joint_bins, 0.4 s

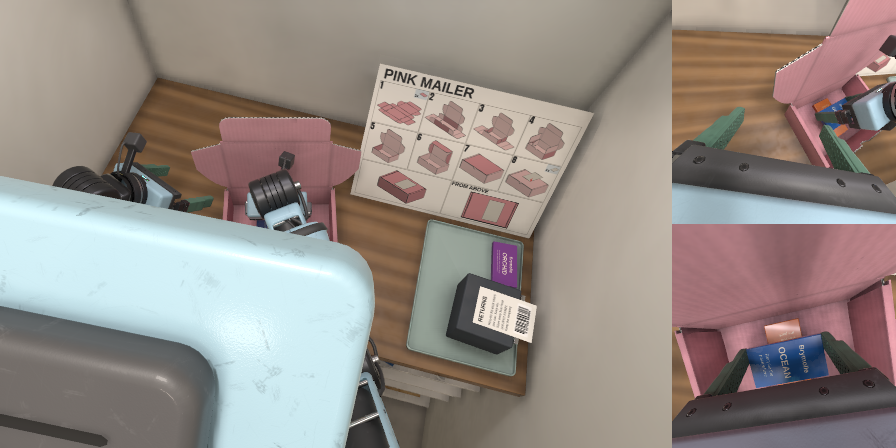R joints 44 -5 -26 71 6 -90 21, 557 -71 52, 31 3 -95, 10 -100 0, 99. L joints 38 17 -27 100 33 -75 1, 551 106 155, 56 -41 -72, -55 -83 5, 105. Torso joints 519. Base. Camera 117 -156 915, 44 -4 -90, 5 -100 6

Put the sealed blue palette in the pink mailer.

126 128 128 120 127 137 129 255 128 128 128 128 128 128 128 244 128 128 128 128
